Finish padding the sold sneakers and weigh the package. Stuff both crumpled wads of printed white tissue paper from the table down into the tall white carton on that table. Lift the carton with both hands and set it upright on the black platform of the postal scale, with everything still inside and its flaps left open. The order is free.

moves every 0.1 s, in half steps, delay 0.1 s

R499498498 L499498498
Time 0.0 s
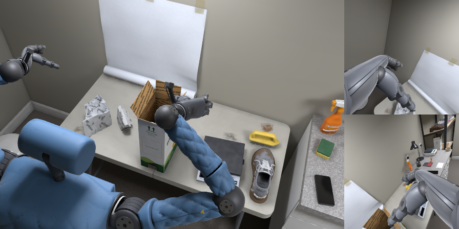C548 R523709453488554583599512507096t517487622i529606624m506607625r482607621e548721363 L386712507559559555565506424096t517513622i529394624m506393625r482393621e307696423

Lt500501499i500498499
Lt500508497i501491496m500495498r500498499
Lt500516492i502484491m500490494r499492495
Lt500520488i502479485m500481487r498485490
Lt500517488i502483487m500481486r498483488
hold
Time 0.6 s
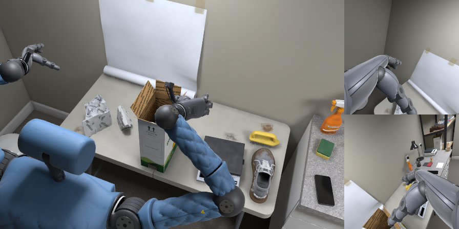C548 R523709453488554583599512507096t517487622i529606624m506607625r482607621e548721363 L386712507559559555565506424096t517530613i531377614m506379616r481382614e307696423

Lt500504495i501495494m500493494r499492494
Lr499494495
hold
L497502499501502502500
L499508503503504503500t500501499e493510516
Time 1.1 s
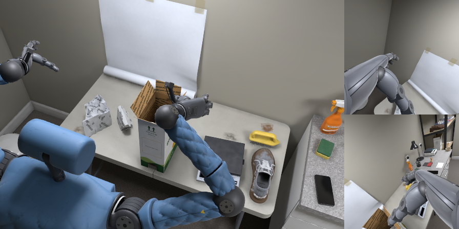C548 R523709453488554583599512507096t517487622i529606624m506607625r482607621e548721363 L386712507559559555565506424096t517536607i532370606m506369607r480370604e307696423

L501518508505506507500e487518531
L502532516506510510500e487520538
L505546524511516515500e488522535
L508558529513520521500
L508566531514520523500
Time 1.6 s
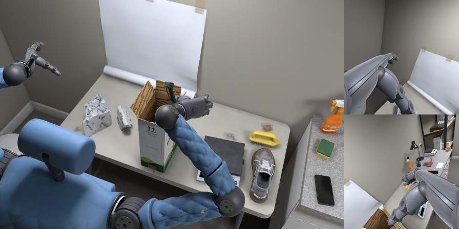C548 R523709453488554583599512507096t517487622i529606624m506607625r482607621e548721363 L388723513558562552553520418096t517536607i532370606m506369607r479369604e304702431

L508570531516522524500
L508572529516524524500
L509572529514522523500
L509572529514522523500
L511574526516524524500
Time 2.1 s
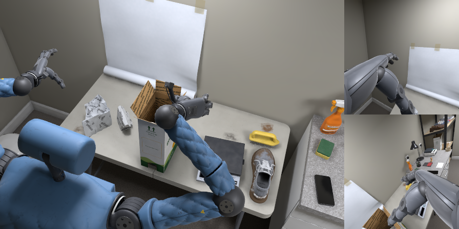C548 R523709453488554583599512507096t517487622i529606624m506607625r482607621e548721363 L391743522554568549528541413096t517536607i532370606m506369607r479369604e301711443

L509576527516524524500
L508576525516522524500
L508578525516522524500
L510578524516522524500e507538543
L509580522515522522500e508536540
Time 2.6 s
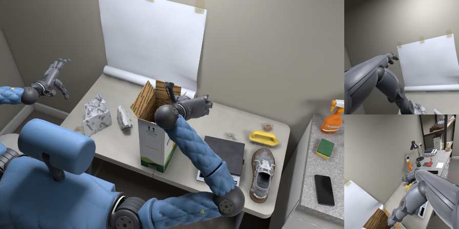C548 R523709453488554583599512507096t517487622i529606624m506607625r482607621e548721363 L393765529549573549498557418096t517536607i532370606m506369607r479369604e301722455

L508580520515522522500
L506580521516522524500
L506584521514524524500
L506584519514524524500
L503586518516522524500e521534537
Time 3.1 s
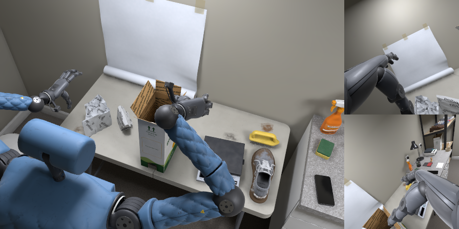C548 R523709453488554583599512507096t517487622i529606624m506607625r482607621e548721363 L395789535542576549467563430096t517536607i532370606m506369607r479369604e304734465

L503586518515522522500e529532540
L505584517514522523500
L503574514513520521500
R498498496 L502564510511516517500
L501544508509512511500
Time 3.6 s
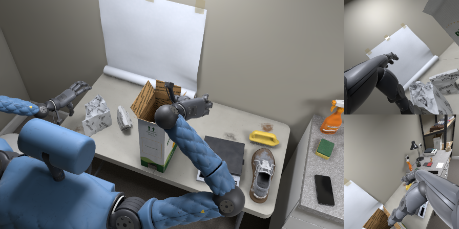C548 R523709453488554583599512507096t517487622i529606624m506607625r482607621e548720363 L396810540537578551444562445096t517536607i532370606m506369607r479369604e310743473

L500526504506508509500
L498512501
hold
L499498498
hold
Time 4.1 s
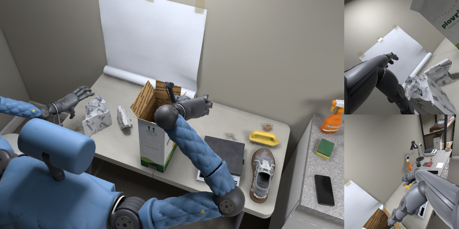C548 R523708453488554583599512507096t517487622i529606624m506607625r482607621e548720363 L396816541536578552439561450096t517536607i532370606m506369607r479369604e311745475

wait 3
L500494496
hold
hold
L499496498
L497496499
L494496500501500502500
L484494504503498503500
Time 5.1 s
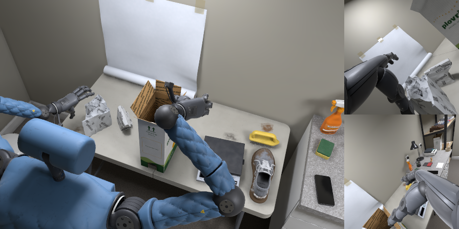C548 R523708453488554583599512507096t517487622i529606624m506607625r482607621e548720363 L396815541535578552439561450096t517536607i532370606m506369607r479369604e311745474

L474492506504496505500
L466492507503494507500
L458490508504492509500
L449490512506490510500
L440490512505490513500
